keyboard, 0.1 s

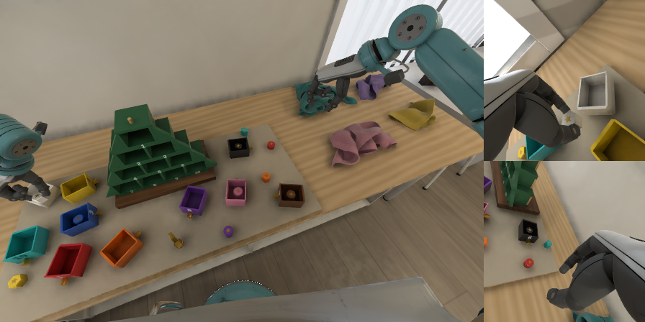R 218 335 437, 0 100 0, -87 0 49, 17, tips 15 24 124, 15 70 125, 6 43 74. L -547 465 227, 1 100 -1, 93 -1 37, 11, tips 15 -28 124, 15 -65 125, 6 -45 63. Base. Camera 1314, 0 81 59, 100 0 0

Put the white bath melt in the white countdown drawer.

L> a15 f2 w7 q1 x11 thumb 0 1 0
